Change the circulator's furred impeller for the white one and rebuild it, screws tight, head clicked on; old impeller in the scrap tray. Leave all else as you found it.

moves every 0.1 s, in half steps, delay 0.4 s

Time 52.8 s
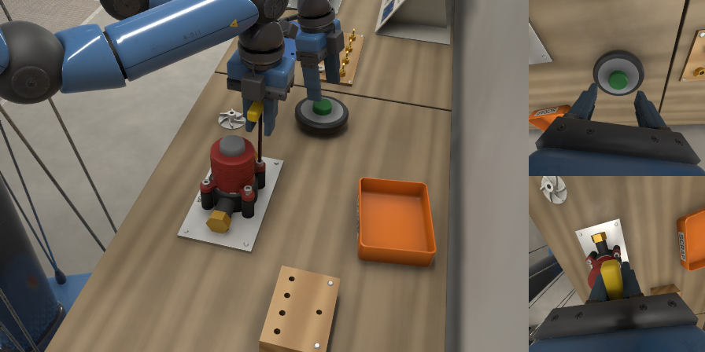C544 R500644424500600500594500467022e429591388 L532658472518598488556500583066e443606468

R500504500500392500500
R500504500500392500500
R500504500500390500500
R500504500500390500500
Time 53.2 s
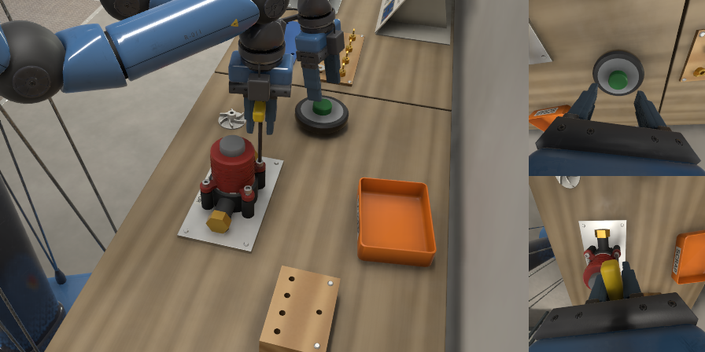C544 R500644424500600499600500500022e429591388 L532659472518598488556500583066e443606468

R501504498500392500500
R501504498500392500500
R501504498500390500500
R500504500500390500500
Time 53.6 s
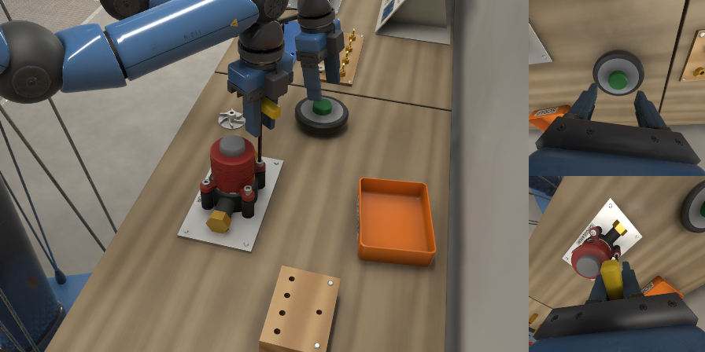C544 R500644424500600499568500573022e429591389 L532659472518598488556500583066e443606468

R500504500500392500500
R500504500500390500500
R500504500500390500500
R500504500500392500500
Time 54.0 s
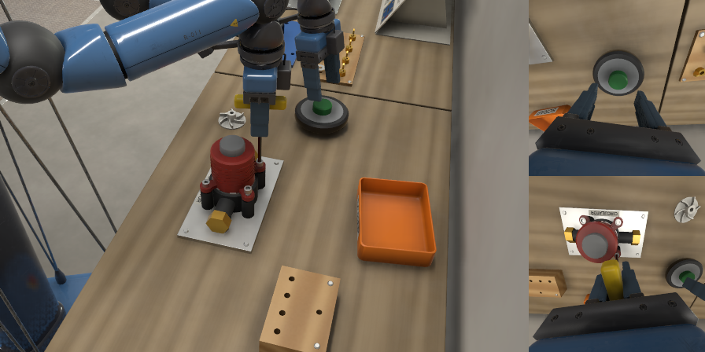C544 R500644424500600500494500600022e429591388 L532658472518598488556500583066e443606468

R500504500500390500500
R502504501502390501500
R502504501502392501500
R500504500501392498500
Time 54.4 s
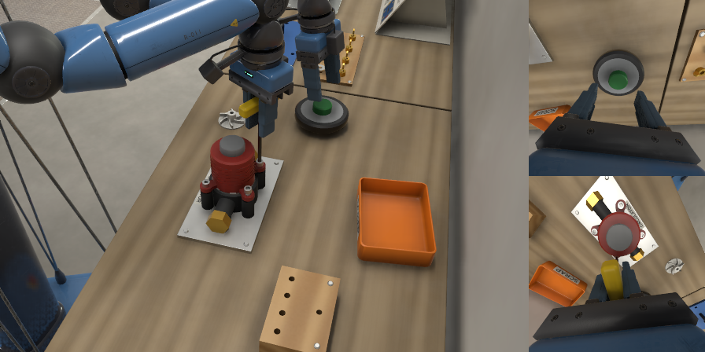C544 R500644424500600499430500571022e429591388 L532659472518598488556500583066e443606468

R500504500501390498500
R502504501500390500500
R502504501500390500500
R500504500502392501500
